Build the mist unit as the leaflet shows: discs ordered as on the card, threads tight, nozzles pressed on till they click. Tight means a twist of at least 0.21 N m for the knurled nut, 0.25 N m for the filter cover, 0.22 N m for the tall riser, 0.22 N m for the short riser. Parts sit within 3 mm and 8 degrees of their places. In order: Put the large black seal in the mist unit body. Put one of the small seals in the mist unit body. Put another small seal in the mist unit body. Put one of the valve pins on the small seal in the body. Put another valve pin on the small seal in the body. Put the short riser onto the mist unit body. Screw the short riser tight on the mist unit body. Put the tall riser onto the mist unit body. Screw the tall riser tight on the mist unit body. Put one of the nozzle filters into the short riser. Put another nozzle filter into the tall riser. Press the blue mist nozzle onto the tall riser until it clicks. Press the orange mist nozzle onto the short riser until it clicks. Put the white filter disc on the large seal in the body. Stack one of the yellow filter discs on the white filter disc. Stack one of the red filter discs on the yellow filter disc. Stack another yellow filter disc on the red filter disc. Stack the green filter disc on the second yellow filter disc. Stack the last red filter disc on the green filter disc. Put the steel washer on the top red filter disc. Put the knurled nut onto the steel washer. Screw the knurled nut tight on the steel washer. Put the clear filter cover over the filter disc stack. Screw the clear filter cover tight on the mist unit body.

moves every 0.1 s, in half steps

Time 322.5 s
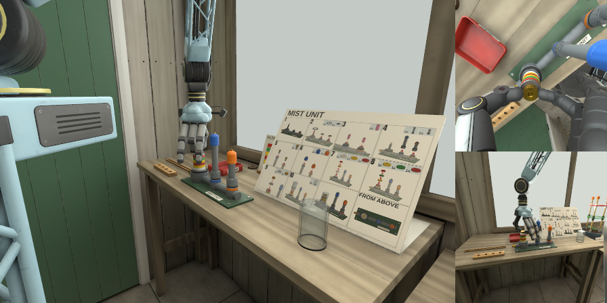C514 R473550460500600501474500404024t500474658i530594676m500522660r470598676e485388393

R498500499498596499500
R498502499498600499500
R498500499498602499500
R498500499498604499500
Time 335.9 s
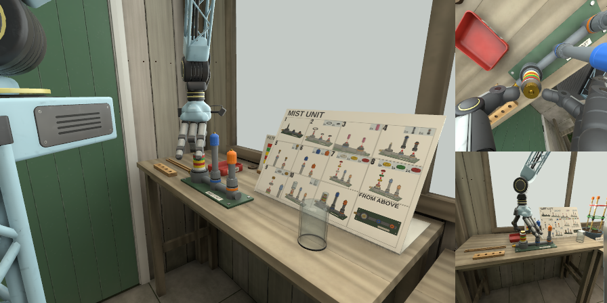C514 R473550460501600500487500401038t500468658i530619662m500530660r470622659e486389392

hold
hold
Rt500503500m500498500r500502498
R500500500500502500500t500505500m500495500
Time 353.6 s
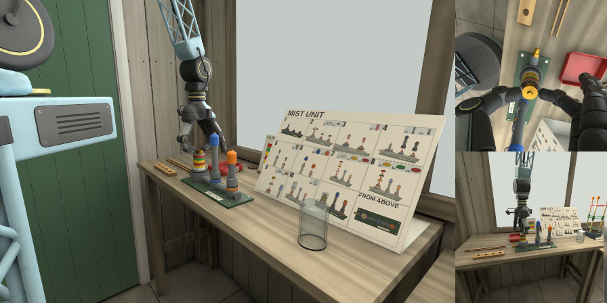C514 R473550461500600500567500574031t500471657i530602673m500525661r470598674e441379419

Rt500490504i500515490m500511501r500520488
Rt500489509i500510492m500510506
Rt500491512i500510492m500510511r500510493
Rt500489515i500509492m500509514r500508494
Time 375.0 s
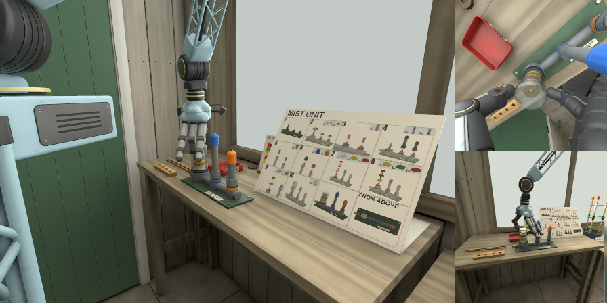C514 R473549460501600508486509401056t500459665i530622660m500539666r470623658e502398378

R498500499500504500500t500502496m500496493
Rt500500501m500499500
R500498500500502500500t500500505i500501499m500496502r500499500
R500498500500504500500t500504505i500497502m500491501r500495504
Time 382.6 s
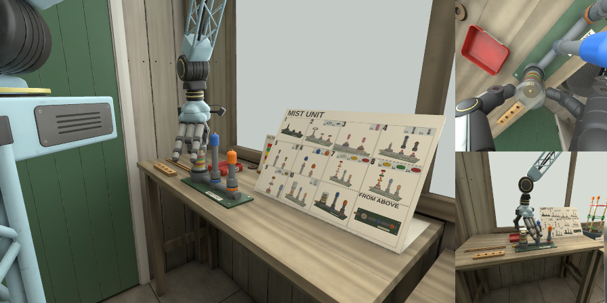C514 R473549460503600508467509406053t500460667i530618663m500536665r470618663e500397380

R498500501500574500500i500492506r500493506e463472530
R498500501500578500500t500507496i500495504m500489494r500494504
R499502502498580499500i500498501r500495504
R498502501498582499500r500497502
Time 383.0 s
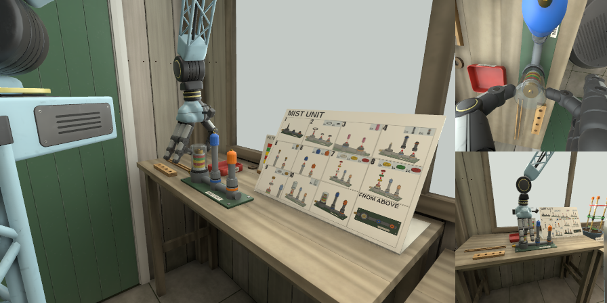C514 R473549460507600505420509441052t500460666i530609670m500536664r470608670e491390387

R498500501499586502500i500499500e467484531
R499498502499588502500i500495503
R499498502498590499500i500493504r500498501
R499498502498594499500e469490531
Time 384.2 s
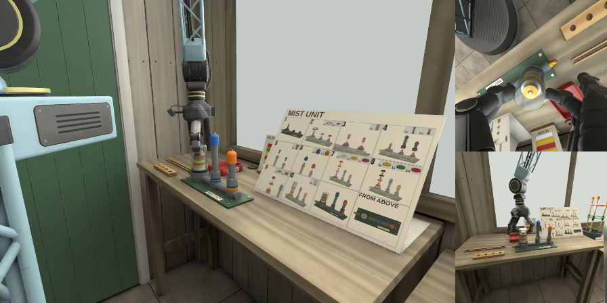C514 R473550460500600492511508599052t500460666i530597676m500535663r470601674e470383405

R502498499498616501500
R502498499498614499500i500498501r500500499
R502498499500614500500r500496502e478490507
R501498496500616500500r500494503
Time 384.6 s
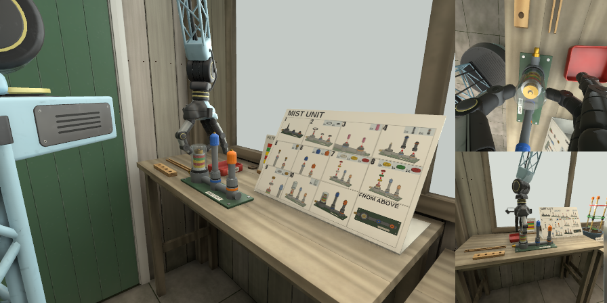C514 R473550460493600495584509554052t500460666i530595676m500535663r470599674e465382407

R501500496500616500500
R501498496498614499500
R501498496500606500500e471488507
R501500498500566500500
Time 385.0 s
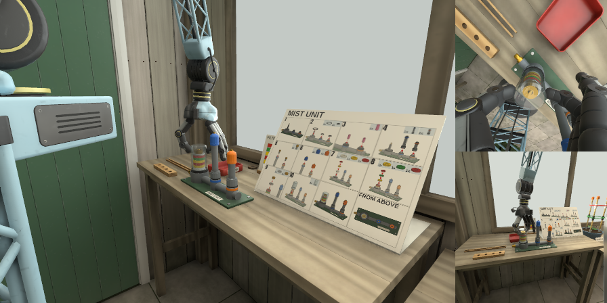C514 R473550460491600502597509477052t500460666i530595677m500535663r470595676e459379409

R501498498500522500500
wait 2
Rt500504499m500495499
Rt500501500m500499500
R501498498500496500500t500499501m500500501
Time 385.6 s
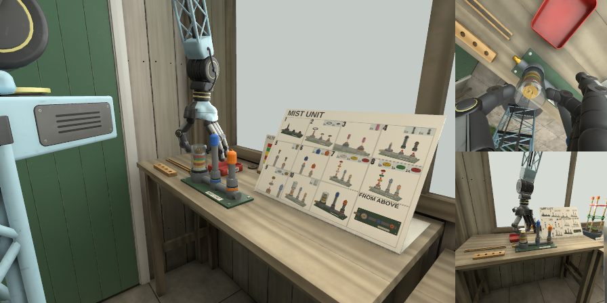C514 R473549460491600502596509473053t500459666i530595677m500535664r470595676e458379409

R501500498500488500500t500500501m500501502
R498500499500450500500t500500501m500501502
R499500502500410500500t500500502m500501503
R499500502500390500500t500495507i500502499m500505509r500502499e537512487
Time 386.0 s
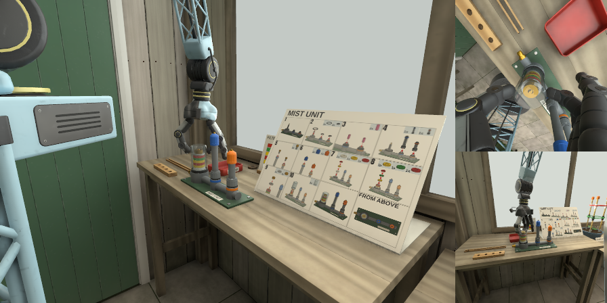C514 R473549460492600499599508509057t500458668i530595677m500538666r470595676e460380409

R498500501500384500500t500495507i500516491m500507510r500515492
R499500502502384501500t500497504i500522487m500505507r500517491
R499500504499384502500i500522486m500502502r500516490
R498500501499384502500i500515489r500514490
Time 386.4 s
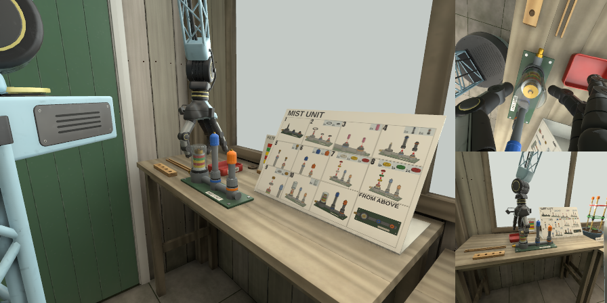C514 R473549460495600493556508583068t500453674i530615665m500544675r470611668e468382406

R498500499500386500500t500501499i500509493r500512491
R498500499500386500500i500505495r500510492e527508484
R498500499500386500500i500503497
R500500500500388500500i500502498
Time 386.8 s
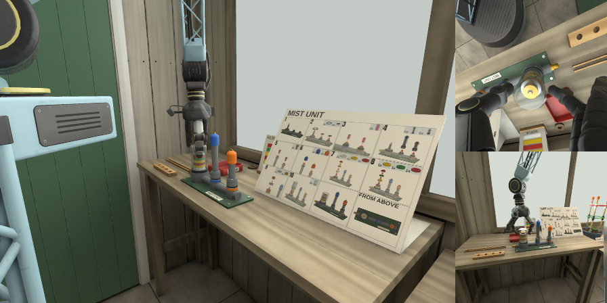C514 R473549460503600492472509596067t500454673i530621660m500544675r470623658e473384403

R496500499500390500500i500505496
R496500499502392501500r500501499e529508477
R500500500502394501500i500503497
R501498498500398500500
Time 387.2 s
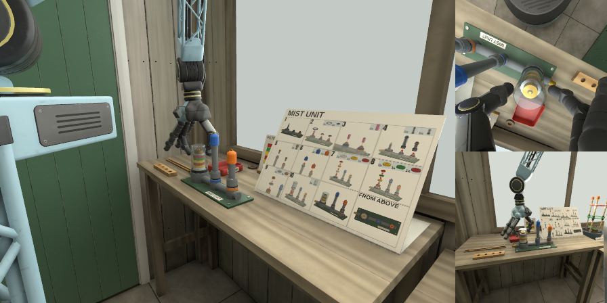C514 R473550460508600496410508544067t500454673i530625657m500544675r470624657e479386398

R498498499500402500500e532510471
R498500499502406501500
R501500496502408501500
R501500498502410501500e538516467
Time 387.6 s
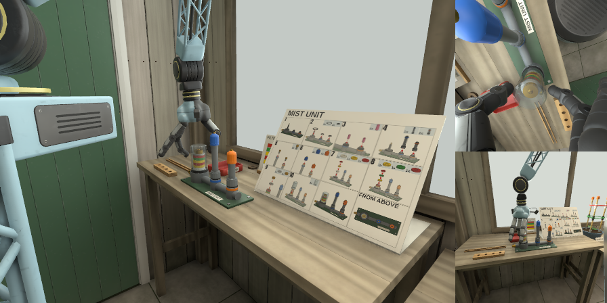C514 R473549460508600502404508472067t500454673i530625657m500544675r470625657e486388392

R500500500502414501500
R502500499502420501500e538522467
R500500500500422500500
R500500500500422500500e540528465
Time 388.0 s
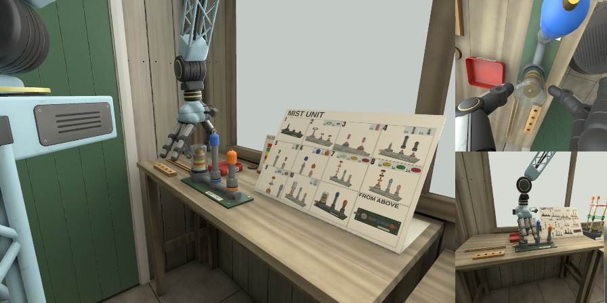C514 R473549460505600507439508421067t500454673i530625657m500544675r470625657e495393385

R502500501502422501500
R502500499502426501500
R501500498500450500500
R500500500500480500500
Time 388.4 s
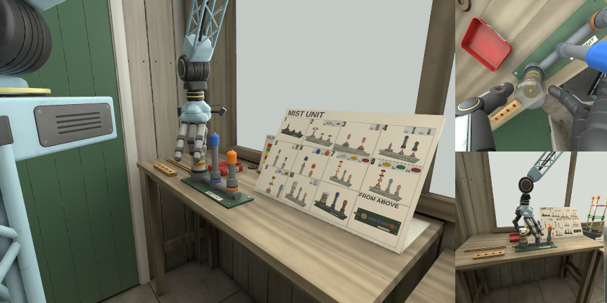C514 R473549460501600508486508401067t500454673i530625657m500544675r470625657e502398379

hold
hold
R500500500500502500500t500500499m500499499
R500500500500504500500t500504493m500496493
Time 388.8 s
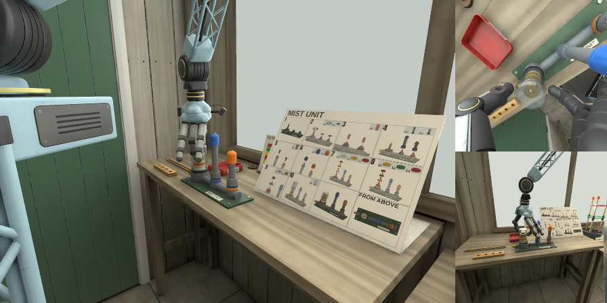C514 R473549460501600508487508401067t500454673i530625657m500544675r470625657e502398378

Rm500495493
R498500499500502500500t500505492m500496492
R500500500500502500500t500504494m500496493
R500500500500502500500m500496493e505504497
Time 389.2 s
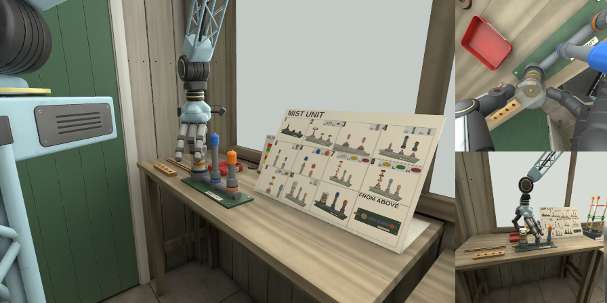C514 R473549460501600508485508401056t500459665i530625657m500538666r470625657e501398379

R500500500500502500500t500501502i500499501m500497501
R500498500500508500500t500502505i500494505m500492501r500495504
R498498499500534500500t500507504i500493506m500486500r500493506
R498500499500562500500t500509501i500493506m500485497r500493506
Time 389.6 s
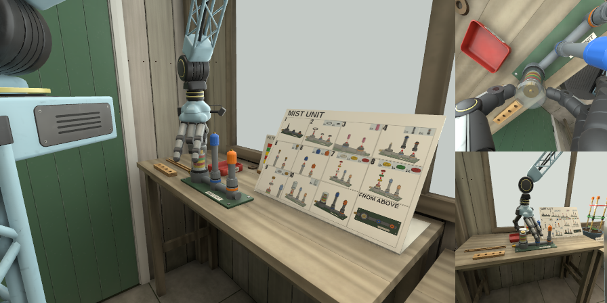C514 R473549460502600508474508404053t500460667i530621660m500536666r470621660e500397380

R498502501500576500500t500510498i500492506m500485493r500492506e462472533
R499502502500580500500t500511495i500492506r500492506
R499502502498580499500i500492506r500492506
R498502501498582499500t500510495i500492505r500492505e464482536
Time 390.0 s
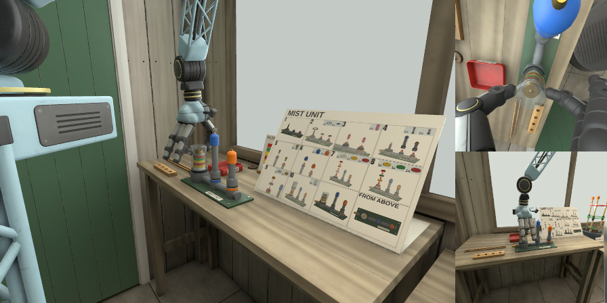C514 R473549460507600506425509435052t500461667i530612667m500536665r470612667e491391387

R498500501498584501500i500492505r500492505
R499500502498586501500i500492505r500492505
R498500501498590499500i500492504m500486495r500492505
R498498501500592500500e468488529
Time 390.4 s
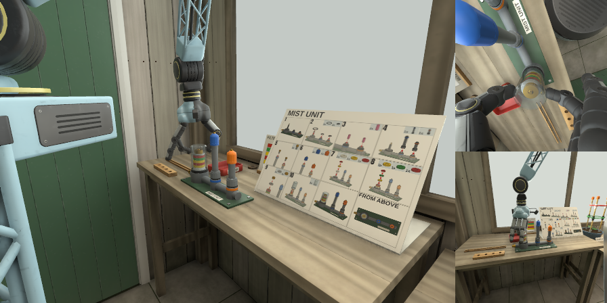C514 R473550460508600501400508495052t500460665i530602673m500535664r470603673e484387394

R499498502500596500500
R499500502498600499500i500496502r500499500
R499500502498602499500
R502498501498608499500e476494521
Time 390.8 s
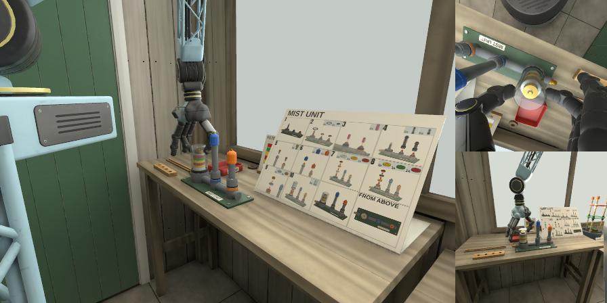C514 R473550460507600495424509565052t500460665i530597676m500535664r470599675e477385400

R502498501500612500500i500498501r500498501
R502500501500612500500
R500498500500612500500
R500500500498612499500e482494512
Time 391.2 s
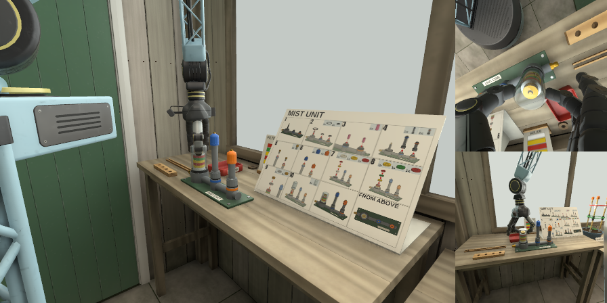C514 R473550460501600492499508600052t500460665i530595676m500535664r470597676e471384404

R502500499498612499500
R502498499500612500500m500487497r500499500
R501498498500612500500
R501500498500612500500
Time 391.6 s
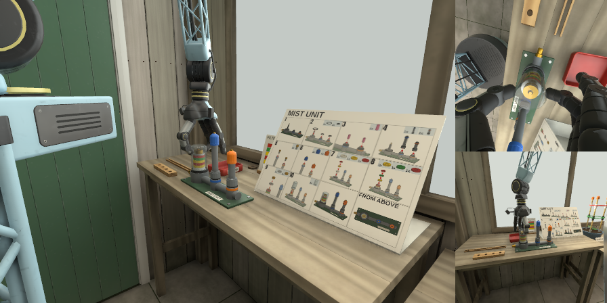C514 R473550460494600494575508566052t500460665i530595676m500536664r470596676e466382407

R501500498500612500500r500498500
R501500498500612500500
R501500498500600500500e476492506
R501500498500568500500
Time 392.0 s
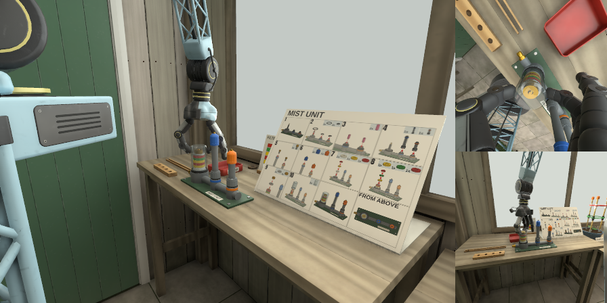C514 R473550460492600501599508490052t500460665i530595676m500536664r470594676e459379409

R501500498500536500500
R500500500500514500500
hold
hold
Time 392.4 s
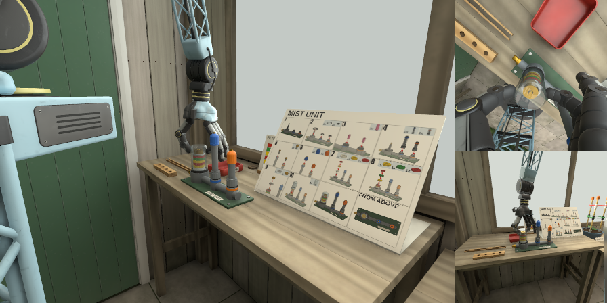C514 R473550460492600502596508473052t500460665i530595676m500535664r470594676e458379409

Rt500507498m500492499
Rt500501500m500498500
R501500498499498502500t500499501m500500501
R500500500499490502500t500500501m500500502
R500500500500454500500t500500501m500501502
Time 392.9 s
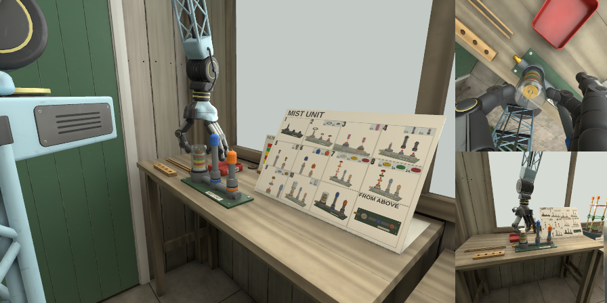C514 R473550460491600502597509477055t500459666i530595676m500537665r470594676e458379409

R499500502500414500500t500500502m500501503
R501500502500394500500t500497506i500504498m500504508r500504498
R499500502499388502500t500496507i500515492m500506510r500516492
R498500499499388502500t500497505i500520488m500505507r500520489e537512487
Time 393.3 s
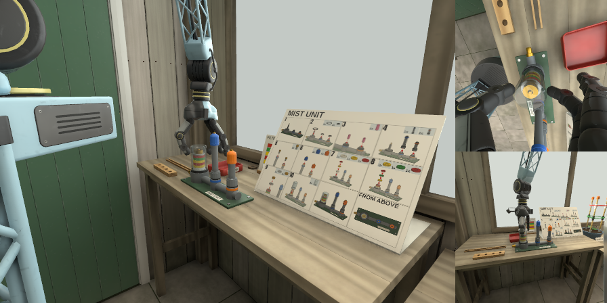C514 R473550460493600496587509548063t500455672i530600674m500542673r470599674e464381407

R499500502500390500500t500499501i500520487m500502502r500517490
R499500502502390501500i500515489r500516489
R498500501500390500500i500510492
R498500499500390500500t500500499i500506495r500508494e526510486
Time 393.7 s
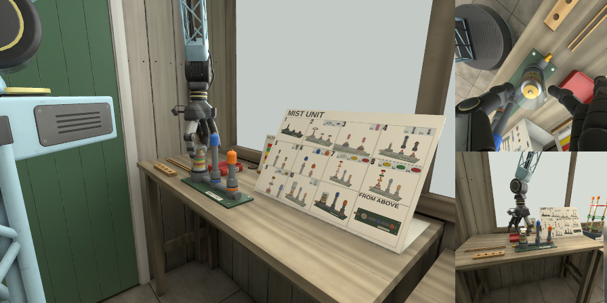C514 R473550460498600492522508597067t500454673i530621660m500544675r470621660e470383405

R498500499500390500500i500504497r500503497
R498500499500390500500t500499500
R498500499500390500500r500502498e527508482
R498500499500392500500r500504496
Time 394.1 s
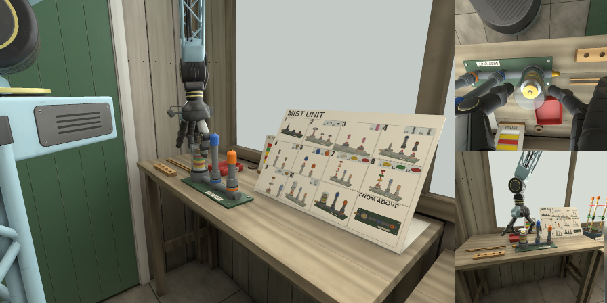C514 R473550460505600493442509581067t500454673i530624658m500544675r470621660e476385401

R501498498502398501500
R498498499502434501500i500501499
hold
hold
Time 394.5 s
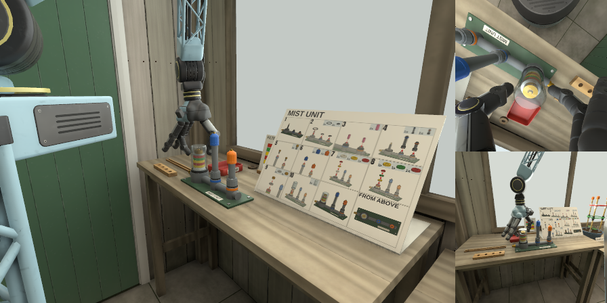C514 R473549460508600497410508542067t500454673i530623658m500544675r470622659e479386398

Ri500502498
Rt500501498i500502498m500499498r500503497
Rt500505493m500496493
Rt500505492i500502498m500496492
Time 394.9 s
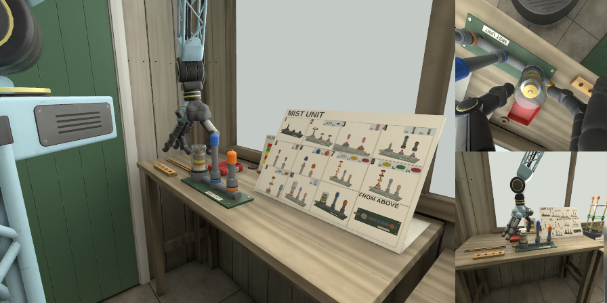C514 R473549460508600497410508543061t500457669i530623659m500541671r470621660e479386398

R500500500500502500500t500504493m500496493
Rt500503495m500496493
R500500500500504500500t500499503m500495493
Rt500497505
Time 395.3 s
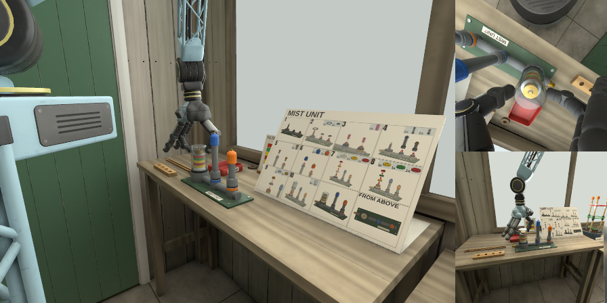C514 R473550460507600497411508545055t500458666i530622659m500537663r470621660e479386398

Rt500502503i500502498m500496501r500503497
R500500500498504499500t500507500i500498502m500491500r500499501
R500500500498514499500t500512497i500494505m500485498r500495504
R500500500500526500500i500492507r500493506
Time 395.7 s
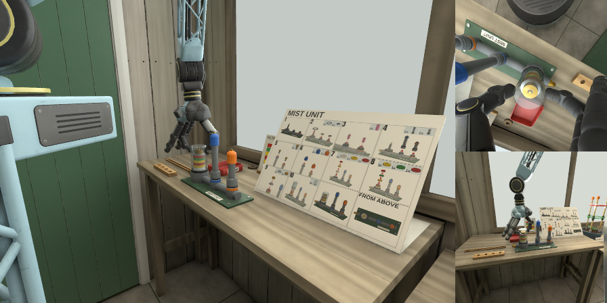C514 R473550460507600495415509551052t500459668i530618663m500535663r470618663e479386399

R500500500500532500500t500511494i500491506m500485493r500492506e497500503
R500500500500532500500i500493505r500492506
R500500500500532500500i500493504r500493504
R500498500500532500500i500492505r500495503
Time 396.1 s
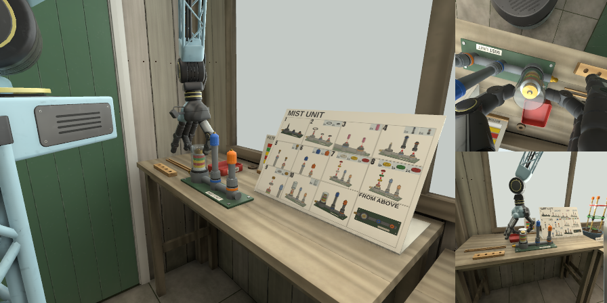C514 R473550460506600494429508570052t500459666i530608670m500534662r470608670e477386400

R501498498500534500500
R501496498498532499500i500493504m500486495r500494503
R501496498499526498500
R501496498501518498500i500496502r500494503
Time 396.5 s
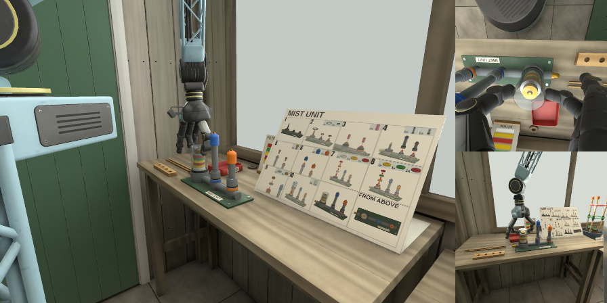C514 R473550460505600493445508583052t500459666i530601674m500534662r470602673e476385402

R500500500500492500500t500511497i500497501r500494503
hold
Ri500497501r500495502
Ri500496501
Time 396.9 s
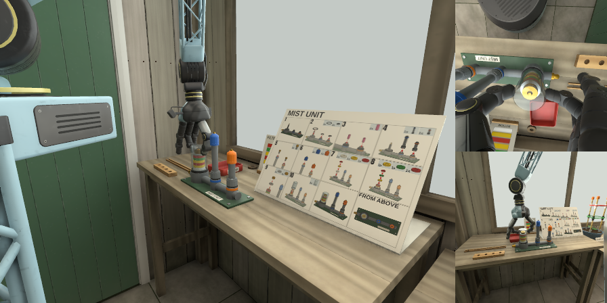C514 R473550460505600493441508580052t500459665i530597675m500534661r470596676e476385401

hold
Rt500506499i500500501m500493498
Rt500499500i500503499m500499500r500502499
Rt500499501m500500501
Rt500500501m500500502
R500494500t500500502m500500503r500501500
R500484500t500500502m500501503
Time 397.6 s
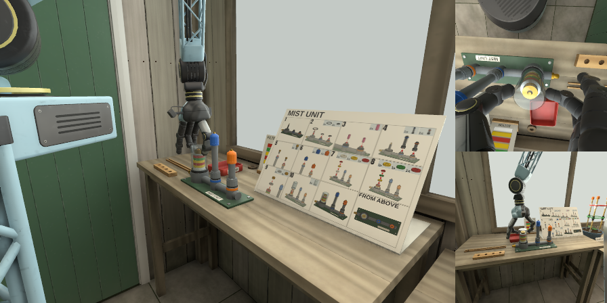C514 R473549460505600493441508580056t500457667i530597675m500536663r470597675e476385401

R500468500t500495507i500502499m500505509r500502499
R500448500t500492510i500514492m500509515r500514492
R497430495t500491507i500519489m500508511r500518489
R493418488t500491503i500519488m500511506r500519488
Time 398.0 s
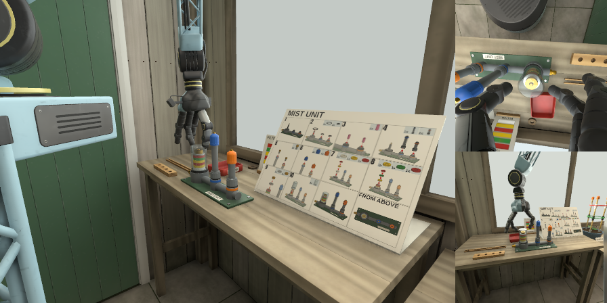C514 R473539460505600494441508580073t500449676i530609669m500546677r470608669e472379394

R486422476t500491500i500514489m500511501r500514490e468454440
R478438465t500490499i500509493m500513500r500510492
R477456461i500506495
R478468465
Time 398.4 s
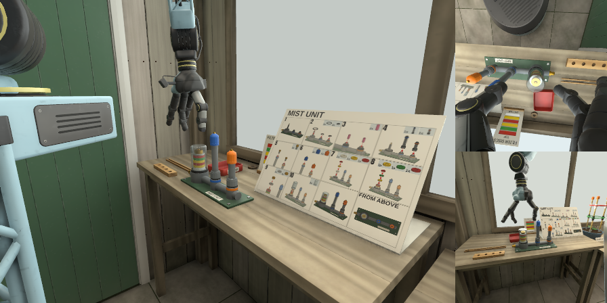C514 R469525453505600494441508580096t500438676i530623658m500558678r470623659e464369382

R482476473t500499500i500501499r500502498
R489484480r500501499
R494492490
hold
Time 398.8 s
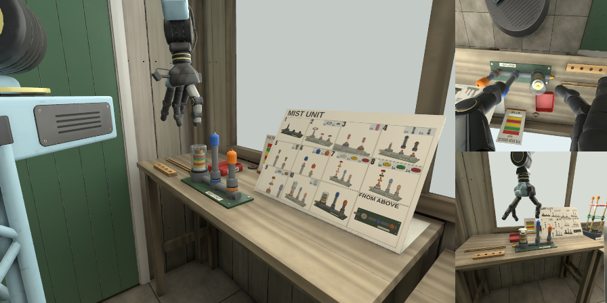C514 R466521449505600494441508580099t500437676i530624657m500560678r470624657e459365378

hold
hold
hold
hold
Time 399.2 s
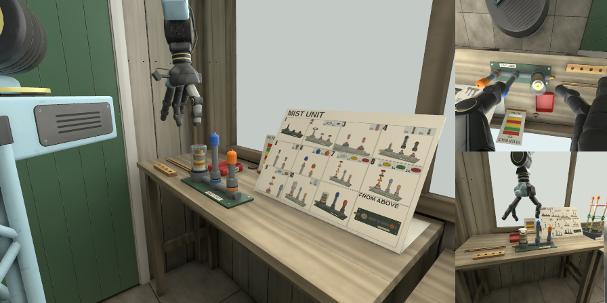C514 R466521449505600493441508580099t500437676i530624657m500560678r470624657e459365378

hold
hold
hold
hold
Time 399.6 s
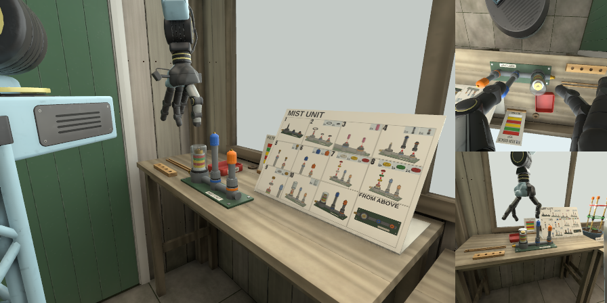C514 R466521449505600493441508580099t500437676i530624657m500560678r470624657e459365378

hold
hold
hold
hold
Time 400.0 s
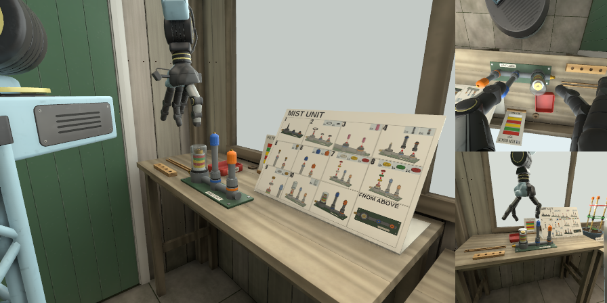C514 R466521449505600493441508580099t500437676i530624657m500560678r470624657e459365378

done
